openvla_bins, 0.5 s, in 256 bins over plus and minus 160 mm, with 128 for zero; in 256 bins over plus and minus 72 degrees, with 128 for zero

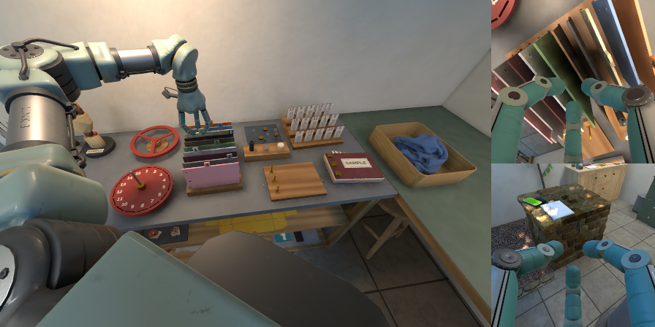R 389 274 -130, -42 83 -36, -73 -7 68, 26, tips 0 -21 147, 18 10 146, -18 10 146. L -169 -122 667, 0 66 75, -15 -74 65, 22, tips 0 19 146, 16 -10 147, -17 -9 147. Base. Head 28 48. Camera 623, 0 -66 -75

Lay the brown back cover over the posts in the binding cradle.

82 48 115 92 133 139 46 128 128 128 128 128 128 128 128 128 128 129 129 128 128 128 40 128 128 128 128 128 128 128 128 128 128 128 128 128 128
